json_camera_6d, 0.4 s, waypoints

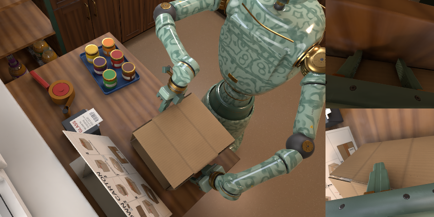R -2 2 1012, -39 65 65, 68 -27 68, 0. L 139 263 1071, -47 -3 88, -76 51 -39, 70. Base. Camera 1054, 9 -51 -86
{"right": {"position": [-0.002, 0.002, 1.012], "rotation": [-0.623, -0.708, 0.331, 0.675, -0.275, 0.684], "gripper": 0.000}, "left": {"position": [0.139, 0.263, 1.071], "rotation": [0.440, 0.857, 0.269, -0.764, 0.514, -0.390], "gripper": 0.070}, "base": [0.000, 0.000, 0.000]}

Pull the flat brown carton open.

{"right": {"position": [0.025, 0.038, 1.005], "rotation": [-0.628, -0.701, 0.337, 0.689, -0.300, 0.660], "gripper": 0.000}, "left": {"position": [0.142, 0.266, 1.068], "rotation": [0.313, 0.829, 0.463, -0.763, 0.510, -0.398], "gripper": 0.070}, "base": [0.000, 0.000, 0.000]}
